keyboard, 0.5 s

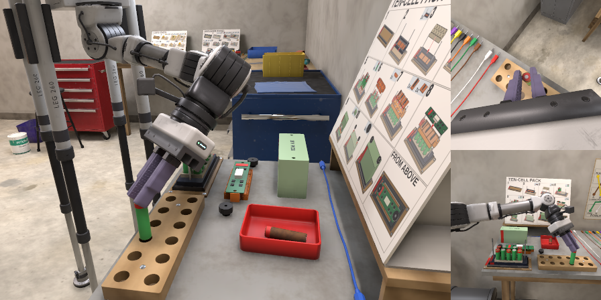R -131 229 405, -57 71 -41, -58 0 81, 17. Camera 327, -1 37 93, 100 3 0

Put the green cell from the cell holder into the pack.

> d14 r80 w52 x4
